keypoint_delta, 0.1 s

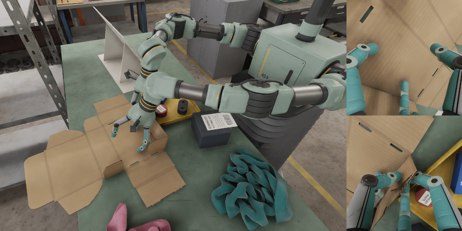R -106 550 590, -19 97 -12, 82 22 52, 4, tips 0 -13 144, 6 6 142, -6 5 142. L -139 569 460, -44 89 -12, -86 -46 -22, 104, tips 0 60 147, 52 -29 146, -53 -29 146. Base. Camera 1460, 2 71 71, 100 -3 0

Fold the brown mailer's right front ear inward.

R500499500505500503498498498t500511495i494494497m509493494 L500517501490495497511506502t500500500i502486500m500485500 B500500500
